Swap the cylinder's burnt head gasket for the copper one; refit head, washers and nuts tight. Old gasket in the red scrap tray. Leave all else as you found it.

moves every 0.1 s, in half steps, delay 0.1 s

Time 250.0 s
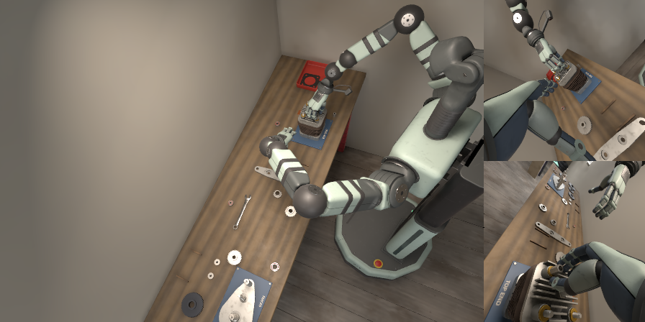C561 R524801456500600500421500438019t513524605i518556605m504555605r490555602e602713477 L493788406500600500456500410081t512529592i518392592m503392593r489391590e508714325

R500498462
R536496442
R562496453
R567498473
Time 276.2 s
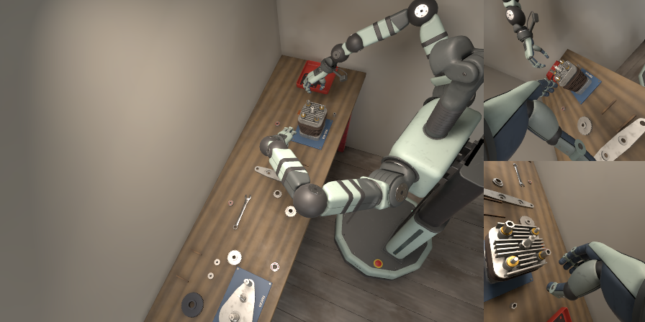C561 R529794483500600500400500492036t512515604i518564605m503564605r489564602e614710481 L493788406500600500456500410081t512529592i518392592m503392593r489391590e509714324

R531564529500496500500
R519580517
R513588511500498500500
R512592507e481564525
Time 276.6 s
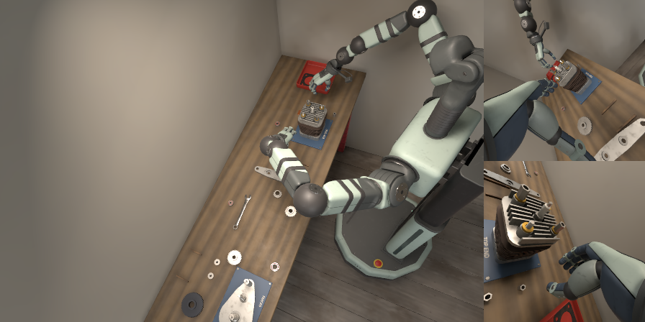C561 R535811490500600500401500489036t512515604i518564605m503564605r489564602e615720488 L493788406500600500456500410081t512529592i518392592m503392593r489391590e509714324

R512590507500498502500e481566523
R510582508e479560515
R508572504500498500500e476554509
R504552500
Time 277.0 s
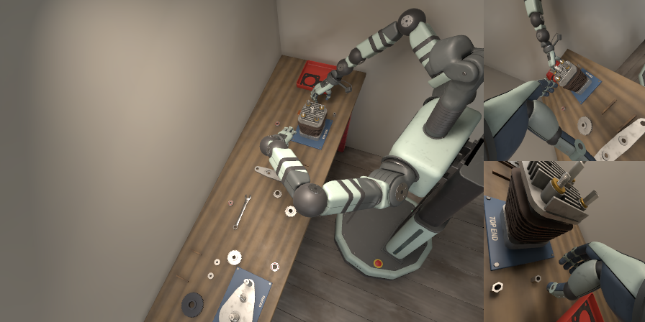C561 R537828492500600500401500488036t512515604i518564605m503564605r489564602e613730491 L493788406500600500456500410081t512529592i518392592m503392593r489391590e509714324

R502530500
R504512500
R502502500
hold
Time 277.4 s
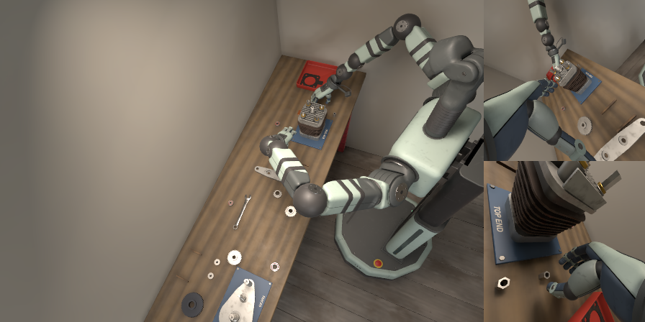C561 R537834492501600500401501488036t512515604i518564605m503564605r489564602e610735492 L493788406500600500456500410081t512529592i518392592m503392593r489391590e509714324

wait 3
R502498498
hold
R502498498
hold
hold
R502508498t500502500i500498500m500498500r500498500
R502520498t500505500i500495500m500495500r500495500
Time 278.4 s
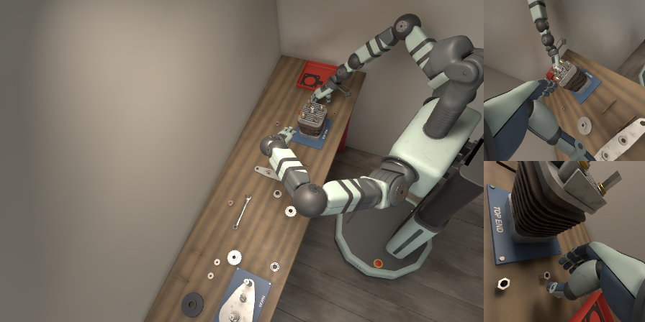C561 R537834492501600500401501488036t512515604i518564605m503564605r489564602e610735492 L493788406500600500456500410081t512529592i518392592m503392593r489391590e509714324

R502532498498500502500
R504538498t500505500i500495500m500495500r500495500
R504534498t500504500i500495500m500495500r500495500
R502524498t500504500i500495500m500495500r500495500
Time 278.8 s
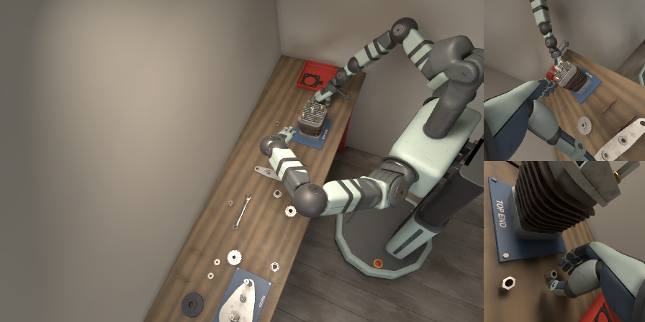C561 R537841491500600500401500488026t512520604i517559605m503559605r489559602e609740493 L493788406500600500456500410081t512529592i518392592m503392593r489391590e509714324

R502512498t500504500i500495500m500495500r500495500
Rt500504500i500495500m500495500r500495500
Rt500504500i500495500m500495500r500495500
Rt500504500i500495500m500495500r500495500
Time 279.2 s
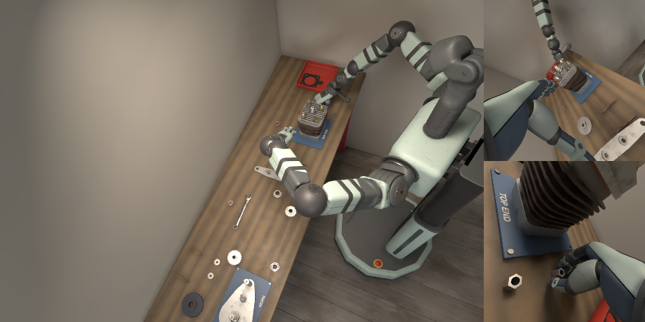C561 R537844491500600500401500488014t512525604i517552605m503552605r489552602e608743493 L493788406500600500456500410081t512529592i518392592m503392593r489391590e509714324

Rt500504500i500495500m500495500r500495500
Rt501500500i500499500m500495500r500495500
R502498500m500495500r500495500
Rt500504499i500497499m500499499r500495500
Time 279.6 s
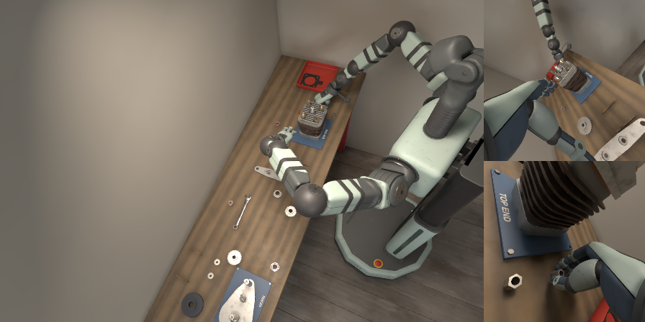C561 R537844491500600500401500488009t512526605i518549606m503547606r489547602e608743493 L493788406500600500456500410081t512529592i518392592m503392593r489391590e509714324

Rt500510497i500494498
R502498500t500512497i500493498m500500499
R502492500t500510497
R502482500t501509498m500497499
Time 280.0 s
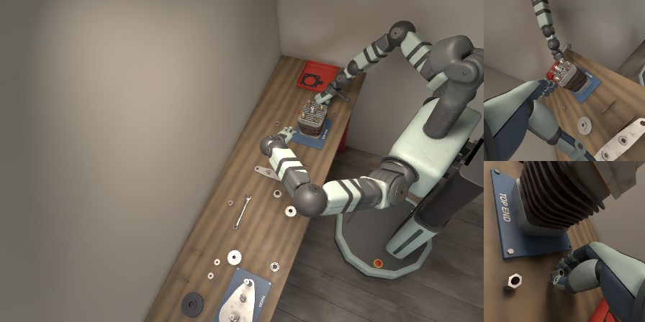C561 R537844491500600500401500488007t512528604i518549606m503547605r489542602e608742493 L493788406500600500456500410081t512529592i518392592m503392593r489391590e509714324

R502462498
R502444498500502500500
R500424496500508500500t502509497i499493497
R498410494500512498500
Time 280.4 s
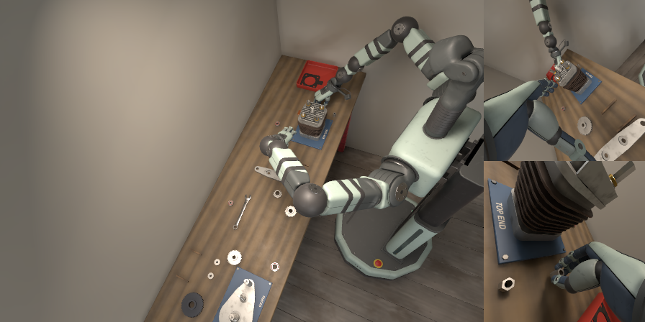C561 R537837491500600500401499489007t512528605i518549606m503546605r489542602e610737492 L493788406500600500456500410081t512529592i518392592m503392593r489391590e509714324

R496400492502516498500t502510497e523436487
R496398490502518500500i499492498e525436483
R496398490500518500500e521438479
R495400488500518500500t501511497i499491497
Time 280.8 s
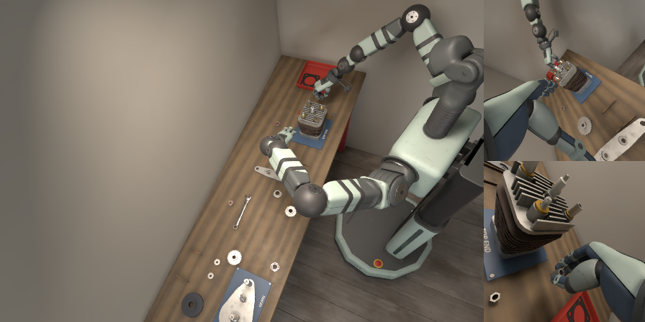C561 R536813489500600500400499502006t512528604i518549606m503546605r489542602e616719488 L493788406500600500456500410081t512529592i518392592m503392593r489391590e509714324

R491408484500520500500
R483420477500520498500
R472444461500520498500
R459466444502520500500t502512496
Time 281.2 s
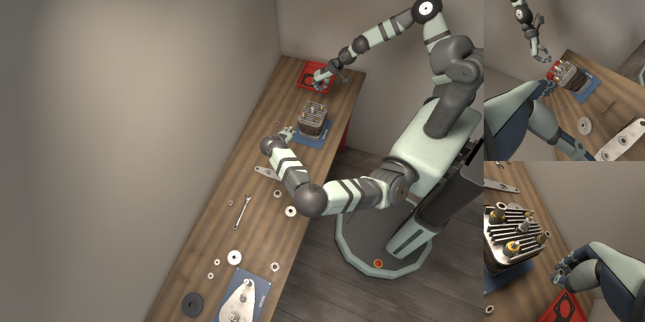C561 R533796486500600500401500515006t512528605i517548606m503546605r489542602e618710483 L493788406500600500456500410081t512529592i518392592m503392593r489391590e509714324

R451484432502520500500
R447492428500518500500
R449498428500518500500
R451500430500518500500
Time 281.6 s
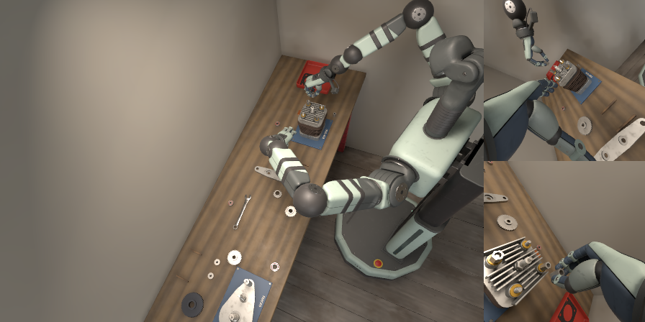C561 R521791471500600500405500530006t512529604i518549606m503546605r489542602e602705470 L493788406500600500456500410081t512529592i518392592m503392593r489391590e509714324

R461504442500516500500
R472510459500512500500
R487510479e473516489
R498508494e488514501
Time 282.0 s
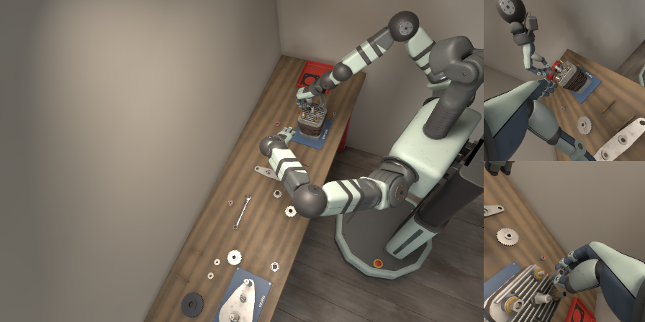C561 R513792460500600500408500540006t512529604i518549606m503546605r489542602e593706462 L493788406500600500456500410081t512529592i518392592m503392593r489391590e509714324

R502506502
hold
hold
R504498498
